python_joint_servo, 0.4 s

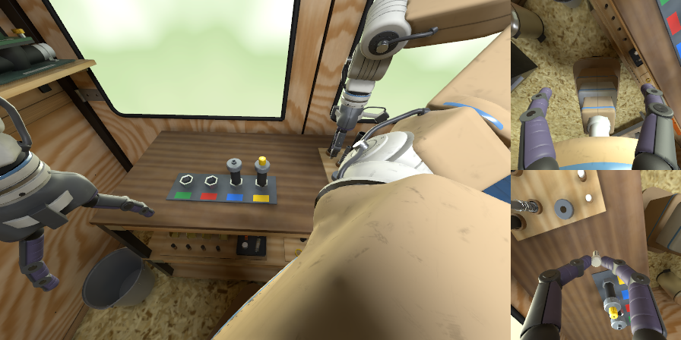R joints 35 137 -39 129 -67 30 1, 139 -542 212, -1 -1 -100, -26 97 -1, 10, tips 0 -13 145, 0 14 146. L joints 135 -12 -107 81 -71 45 -86, 347 -2 253, 0 0 -100, 0 -100 0, 126, tips 0 75 146, 0 -74 147. Torso joints 430. Base. Head -52 45. Camera 76 -67 541, 43 -55 -71, -79 -62 0
right.servo_j([0.617, 2.394, -0.688, 2.256, -1.174, 0.527, 0.022])
right.gripper.move(0.010)
right.move_thumb(0.000, -0.013, 0.145)
right.move_index(0.000, 0.014, 0.146)
left.servo_j([2.351, -0.203, -1.865, 1.408, -1.236, 0.783, -1.505])
left.gripper.move(0.126)
left.move_thumb(0.000, 0.075, 0.146)
left.move_index(0.000, -0.074, 0.147)
torso.move(0.430)
base.move(0.000, 0.000, 0.000)
head.move(-0.907, 0.786)

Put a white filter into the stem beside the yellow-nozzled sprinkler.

right.servo_j([0.227, 2.267, -0.202, 2.234, -1.133, 0.542, 0.138])
right.gripper.move(0.000)
right.move_thumb(0.000, -0.004, 0.142)
right.move_index(0.000, 0.001, 0.141)
left.servo_j([2.351, -0.202, -1.863, 1.410, -1.236, 0.783, -1.504])
